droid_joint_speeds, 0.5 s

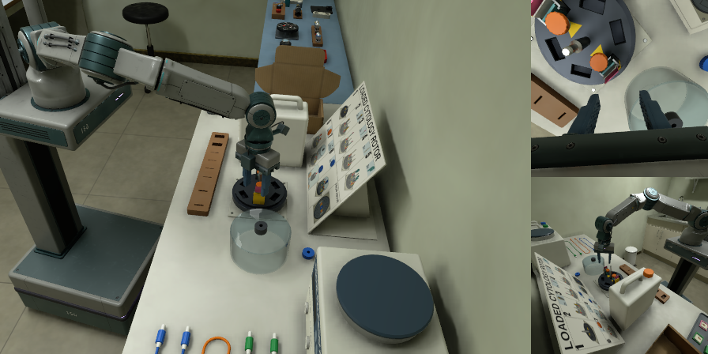R joints 35 72 56 65 118 -70 -43, 710 -127 124, 2 -7 -100, 89 -46 5, 52. Torso joints 582. Base. Camera 902 -928 857, -16 75 -65, 97 25 6

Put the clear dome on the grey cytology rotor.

[0.27, -0.40, -0.37, 0.77, -0.55, 1.28, 2.06, 0.53, 0.000, 0.000, 0.000, 0.000]
